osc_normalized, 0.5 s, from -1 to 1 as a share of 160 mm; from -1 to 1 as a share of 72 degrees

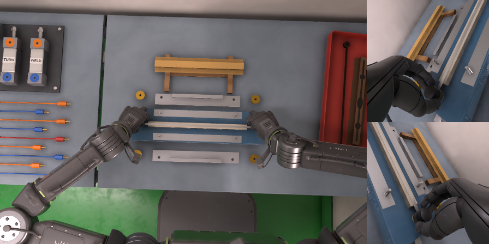R 421 -99 67, 0 0 -100, 86 50 0, 23, tips 12 21 104, 20 56 105, 5 57 105, -8 36 47, -18 35 43. L 421 246 66, -1 0 -100, -87 50 0, 22, tips 13 -21 104, 21 -56 105, 6 -57 105, -8 -34 48, -18 -34 43. Base. Camera 300 108 1240, 11 1 -99, 3 -100 0

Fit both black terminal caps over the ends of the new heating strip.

[0.000, 0.003, 0.110, 0.000, 0.000, 0.000, 0.40, 0.006, -0.001, 0.000, 0.000, 0.000, 0.000, 0.000, 0.000, 0.000, 0.001, -0.005, 0.032, 0.000, -0.015, 0.039, -0.005, -0.006, 0.113, 0.000, 0.000, 0.000, 0.41, 0.000, 0.000, 0.000, 0.000, 0.000, 0.000, 0.001, -0.006, 0.003, 0.001, 0.000, 0.032, 0.005, 0.006, 0.025, 0.000, 0.000, 0.000]
